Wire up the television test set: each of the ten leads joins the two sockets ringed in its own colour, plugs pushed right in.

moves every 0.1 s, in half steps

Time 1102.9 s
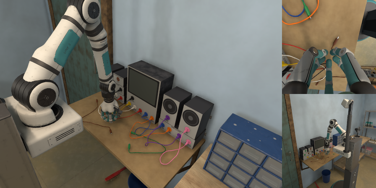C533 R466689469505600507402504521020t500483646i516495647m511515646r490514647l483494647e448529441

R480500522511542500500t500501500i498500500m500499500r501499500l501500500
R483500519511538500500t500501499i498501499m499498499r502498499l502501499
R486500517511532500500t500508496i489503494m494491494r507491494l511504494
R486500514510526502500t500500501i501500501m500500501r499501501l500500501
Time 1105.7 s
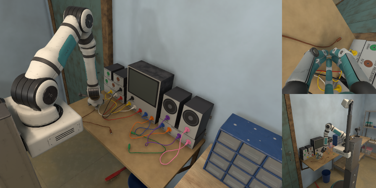C533 R435694514488578561590482541015t500484646i515495647m509513647r491512647l485495647e438544459

R491508528505538543500
R497508528505536543500
R501508524504532538500
R504510521502526531500
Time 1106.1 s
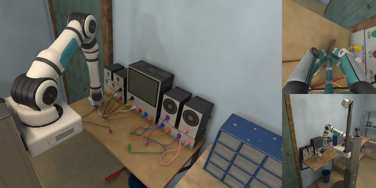C533 R434696521482572567598511515015t500484646i515495647m509513647r491512647l485495647e440550462

R505508514501516521500
R504504507501508510500
R503498500501504504500
R500498497
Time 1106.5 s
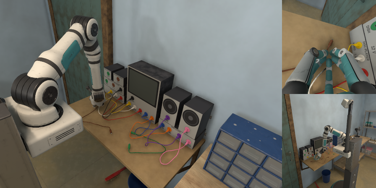C533 R435697523480570569597522506015t500484646i515495647m509513647r491512647l485495647e441553463

hold
hold
hold
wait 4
R497498508
